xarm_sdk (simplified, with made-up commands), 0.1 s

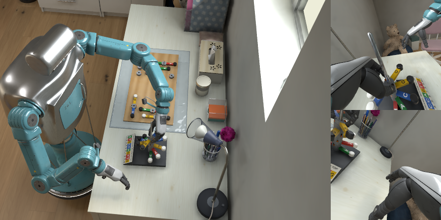R 492 -263 118, 0 0 -100, 100 0 0, 96, tips 15 -12 123, 21 106 124, 4 106 125. L 567 -8 149, -32 -27 -91, -65 76 0, 14, tips 17 -26 124, 16 -65 126, 7 -44 63. Base. Camera 877 -816 1630, -17 54 -82, 94 34 3
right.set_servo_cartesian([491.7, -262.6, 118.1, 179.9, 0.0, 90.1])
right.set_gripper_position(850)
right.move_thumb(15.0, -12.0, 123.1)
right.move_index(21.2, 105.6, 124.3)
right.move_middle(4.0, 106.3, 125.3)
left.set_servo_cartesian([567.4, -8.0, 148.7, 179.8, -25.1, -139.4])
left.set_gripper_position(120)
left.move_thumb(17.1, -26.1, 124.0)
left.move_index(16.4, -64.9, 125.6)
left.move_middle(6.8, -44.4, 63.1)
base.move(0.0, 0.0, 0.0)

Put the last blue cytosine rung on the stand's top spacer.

left.set_servo_cartesian([567.3, -7.9, 148.4, 179.8, -25.1, -139.4])
left.set_gripper_position(113)
left.move_thumb(17.1, -25.2, 123.9)
left.move_index(16.3, -64.9, 125.6)
left.move_middle(6.8, -44.5, 63.1)
base.move(-0.2, 0.2, 0.0)
